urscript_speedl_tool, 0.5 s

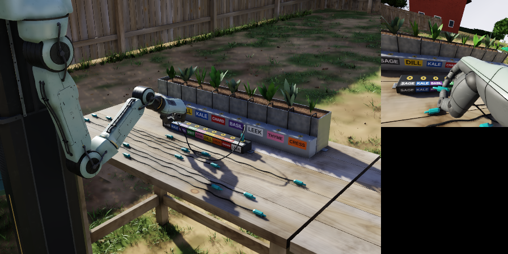R -85 680 1713, 1 89 46, 92 -19 34, 1, tips 22 40 129, 25 66 132, 8 54 76, -14 52 67. Base. Camera 760, -1 38 92, 100 3 0

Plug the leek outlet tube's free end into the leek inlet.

speedl(in_tool([-0.072, 0.123, -0.151, -0.24, -0.42, -1.02]), a=5)
rq_move(255)
set_thumb([0.000, 0.011, -0.006])
set_index([0.001, -0.009, -0.007])
set_middle([0.000, 0.000, 0.000])
set_ring([0.000, 0.000, 0.000])
set_base([0.000, 0.000, 0.000])
